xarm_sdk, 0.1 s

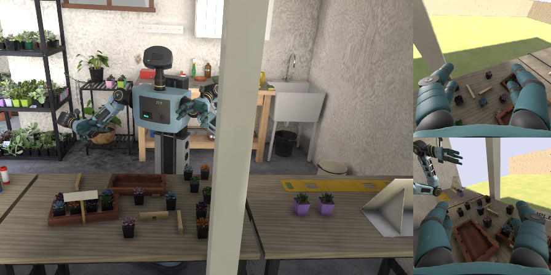R 480 -110 297, 16 98 -7, 98 -17 -12, 112, tips 19 -66 131, 19 66 131, -19 66 131, -19 -66 131. L 421 353 432, 93 -9 -35, -6 -99 10, 99, tips 19 59 132, 19 -57 133, -19 -57 133, -19 57 133. Base. Camera 1606 856 886, -87 -31 -39, -36 93 5
right.set_servo_cartesian([479.7, -110.3, 296.9, -121.2, -82.1, 21.8])
right.set_gripper_position(850)
right.move_thumb(18.6, -65.8, 131.2)
right.move_index(18.6, 65.7, 131.2)
right.move_middle(-18.6, 65.7, 131.2)
right.move_ring(-18.6, -65.7, 131.2)
left.set_servo_cartesian([421.4, 352.6, 431.6, 164.2, -68.7, 11.6])
left.set_gripper_position(755)
left.move_thumb(18.6, 58.6, 132.0)
left.move_index(18.6, -56.9, 132.6)
left.move_middle(-18.6, -56.9, 132.6)
left.move_ring(-18.6, 56.9, 132.6)
base.move(0.0, 0.0, 0.0)

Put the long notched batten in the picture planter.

right.set_servo_cartesian([479.4, -110.5, 297.0, -121.0, -82.2, 21.6])
left.set_servo_cartesian([429.4, 374.5, 396.3, 165.7, -64.5, 12.7])
left.set_gripper_position(740)
left.move_thumb(18.6, 56.6, 132.0)
left.move_index(18.6, -54.9, 132.6)
left.move_middle(-18.6, -54.9, 132.6)
left.move_ring(-18.6, 54.9, 132.6)
base.move(0.0, -0.2, 0.0)
